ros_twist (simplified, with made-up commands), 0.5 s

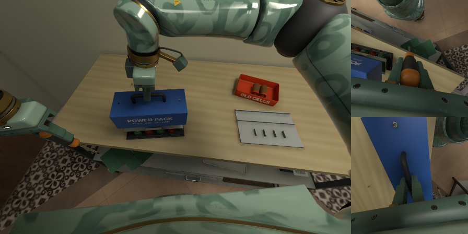R 429 55 209, 1 13 -99, -100 2 -1, 11. L 320 285 185, -1 -20 -98, 7 98 -20, 29. Base. Camera 143 -6 522, 54 -5 -84, -9 -100 0

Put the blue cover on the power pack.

right_twist: {linear: {x: -0.001, y: 0.001, z: -0.043}, angular: {x: -0.02, y: 0.00, z: 0.00}}
right_gripper: {position: 0.001}
left_twist: {linear: {x: 0.000, y: 0.000, z: 0.000}, angular: {x: 0.00, y: 0.00, z: 0.00}}
left_gripper: {position: 0.000}
cmd_vel: {linear: {x: 0.000, y: 0.000}, angular: {z: 0.000}}
